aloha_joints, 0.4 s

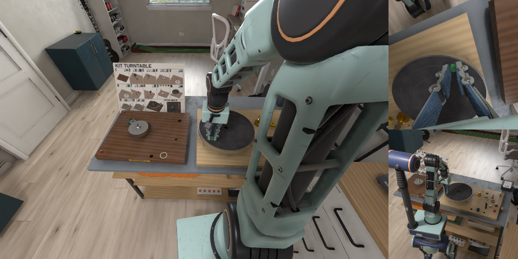R joints 10 9 10 127 -6 40 19, 409 -14 127, 8 -4 -100, 26 97 -2, 13. Torso joints 355. Base. Camera -2 124 640, 66 -9 -74, -14 -99 0
[0.172, 0.151, 0.172, 2.215, -0.097, 0.703, 0.329, 0.09, 0.355, 0.000, 0.000, 0.000]

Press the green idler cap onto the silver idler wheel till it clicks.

[0.059, 0.296, 0.326, 2.008, -0.172, 0.774, 0.435, 0.05, 0.356, 0.000, 0.000, 0.000]
